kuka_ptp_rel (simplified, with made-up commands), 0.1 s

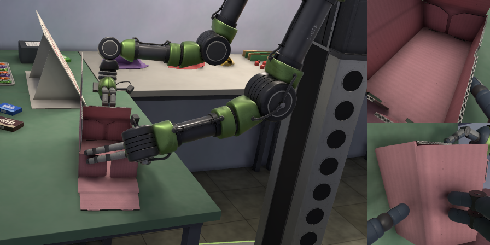R joints 3 11 80 17 -91 -91, 542 -98 80, 4 84 -54, 1 54 84, 45, tips 0 -32 129, 12 30 130, -12 30 130. L joints 8 11 67 56 -110 -5, 520 81 55, 34 -77 -54, -92 -38 -4, 126, tips 0 59 146, 12 -107 125, -12 -103 128. Torso joints 688. Base. Camera 704 1233 650, -27 -88 -38, -96 24 13

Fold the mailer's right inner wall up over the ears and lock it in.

R: PTP_REL {A1 -1.75, A2 -0.26, A3 1.23, A4 -3.56, A5 -0.15, A6 1.52}
R: GRIP(45.7)
